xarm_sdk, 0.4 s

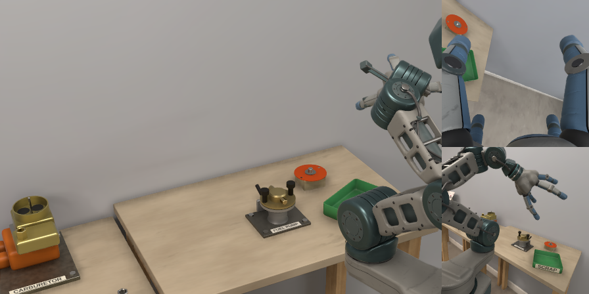R 336 -265 406, 47 -72 -51, -74 -64 23, 160, tips 0 -93 158, 93 0 158, 0 93 158, -93 0 158. Base. Camera -461 1125 1142, 62 -62 -48, -72 -69 -4
arm.set_servo_cartesian([336.3, -265.5, 405.7, 156.4, -55.8, -29.2])
arm.set_gripper_position(850)
arm.move_thumb(0.0, -93.3, 157.5)
arm.move_index(93.1, 0.0, 157.6)
arm.move_middle(0.0, 93.2, 157.6)
arm.move_ring(-93.1, 0.0, 157.6)
base.move(0.0, 0.0, 0.0)

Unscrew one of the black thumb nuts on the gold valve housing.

arm.set_servo_cartesian([362.3, -260.6, 406.0, 160.6, -57.1, -33.0])
arm.move_thumb(0.0, -93.3, 157.6)
arm.move_middle(0.0, 93.1, 157.6)
base.move(0.1, 0.0, 0.0)
